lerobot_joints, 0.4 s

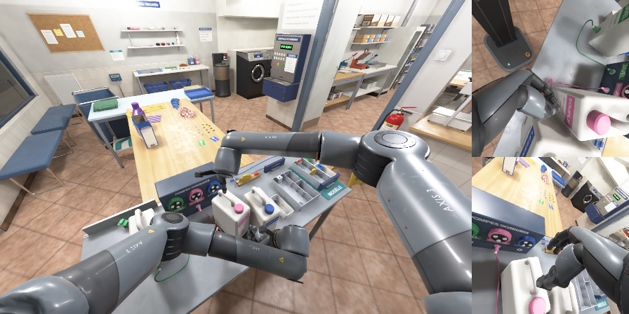R joints 89 33 -86 87 -122 64 -105, 572 72 1194, 0 -1 -100, 99 13 0, 63, tips 17 4 124, 27 83 125, 6 84 124, -13 40 67. L joints 54 5 -91 87 36 -108 -79, 441 -46 1051, 82 35 -45, 55 -29 78, 0, tips 23 -35 124, 24 -52 123, 6 -44 70, -13 -41 62. Torso joints 922. Base. Camera 135 4 1688, 77 3 -63, 4 -100 0
{"right_j1.pos": 88.8, "right_j2.pos": 33.5, "right_j3.pos": -86.1, "right_j4.pos": 86.5, "right_j5.pos": -121.9, "right_j6.pos": 63.7, "right_j7.pos": -105.3, "right_grip.pos": 66, "right_thumb_x.pos": 16.9, "right_thumb_y.pos": 3.6, "right_thumb_z.pos": 123.8, "right_index_x.pos": 26.9, "right_index_y.pos": 83.2, "right_index_z.pos": 124.7, "right_middle_x.pos": 5.6, "right_middle_y.pos": 83.9, "right_middle_z.pos": 124.5, "right_ring_x.pos": -13.1, "right_ring_y.pos": 40.4, "right_ring_z.pos": 66.7, "left_j1.pos": 53.6, "left_j2.pos": 4.8, "left_j3.pos": -91.0, "left_j4.pos": 86.9, "left_j5.pos": 36.3, "left_j6.pos": -107.6, "left_j7.pos": -78.6, "left_grip.pos": 0, "left_thumb_x.pos": 22.6, "left_thumb_y.pos": -35.0, "left_thumb_z.pos": 123.9, "left_index_x.pos": 24.0, "left_index_y.pos": -52.3, "left_index_z.pos": 122.5, "left_middle_x.pos": 5.6, "left_middle_y.pos": -44.0, "left_middle_z.pos": 69.5, "left_ring_x.pos": -13.3, "left_ring_y.pos": -41.1, "left_ring_z.pos": 62.2, "t1.pos": 922.3, "forward.pos": 0.0, "left.pos": 0.0, "turn_left.pos": 0.0}

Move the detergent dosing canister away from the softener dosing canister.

{"right_j1.pos": 88.6, "right_j2.pos": 36.4, "right_j3.pos": -87.5, "right_j4.pos": 90.1, "right_j5.pos": -123.9, "right_j6.pos": 79.2, "right_j7.pos": -81.5, "right_grip.pos": 49, "right_thumb_x.pos": 16.9, "right_thumb_y.pos": 11.4, "right_thumb_z.pos": 123.5, "right_index_x.pos": 26.7, "right_index_y.pos": 80.2, "right_index_z.pos": 124.6, "right_middle_x.pos": 5.6, "right_middle_y.pos": 81.3, "right_middle_z.pos": 124.5, "right_ring_x.pos": -13.1, "right_ring_y.pos": 39.3, "right_ring_z.pos": 66.7, "left_j1.pos": 53.6, "left_j2.pos": 4.8, "left_j3.pos": -91.1, "left_j4.pos": 86.8, "left_j5.pos": 36.3, "left_j6.pos": -107.6, "left_j7.pos": -78.6, "left_grip.pos": 0, "left_thumb_x.pos": 22.6, "left_thumb_y.pos": -35.0, "left_thumb_z.pos": 124.0, "left_index_x.pos": 23.8, "left_index_y.pos": -52.2, "left_index_z.pos": 122.5, "left_middle_x.pos": 5.6, "left_middle_y.pos": -44.0, "left_middle_z.pos": 69.6, "left_ring_x.pos": -13.3, "left_ring_y.pos": -41.2, "left_ring_z.pos": 61.9, "t1.pos": 922.4, "forward.pos": 0.0, "left.pos": 0.0, "turn_left.pos": 0.0}
